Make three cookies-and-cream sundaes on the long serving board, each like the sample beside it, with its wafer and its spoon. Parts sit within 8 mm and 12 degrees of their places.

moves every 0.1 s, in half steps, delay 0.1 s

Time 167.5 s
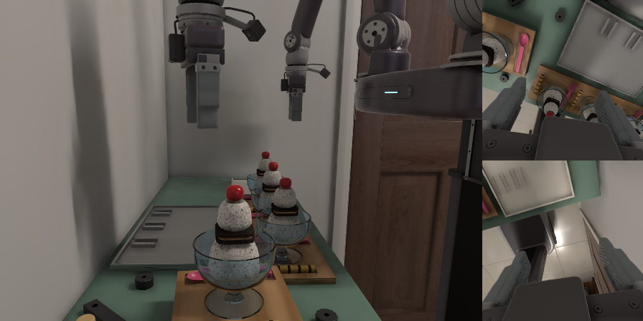C510 R543514522500600500506500600094e567396500 L487509379500600500472500596094e541408381

hold
hold
hold
hold
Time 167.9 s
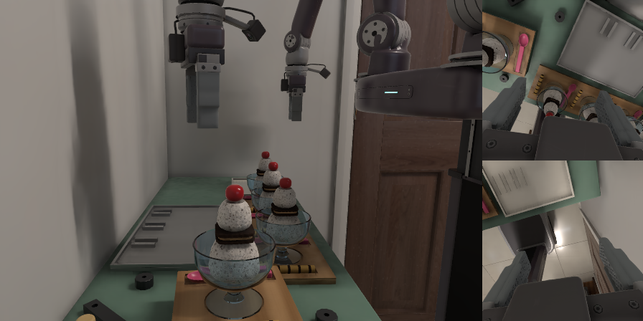C510 R543514522500600500506500600094e567396500 L487509379500600500472500596094e541408381

hold
hold
hold
hold
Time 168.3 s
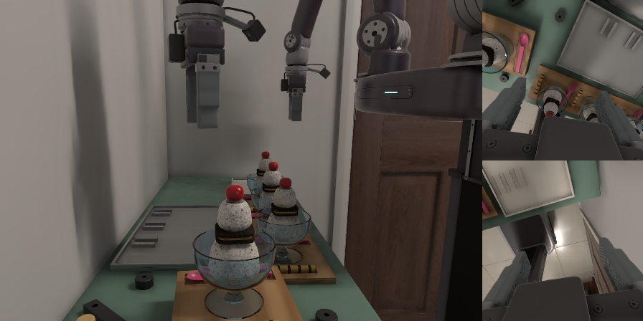C510 R543514522500600500506500600094e567396500 L487509379500600500472500596094e541408381

done
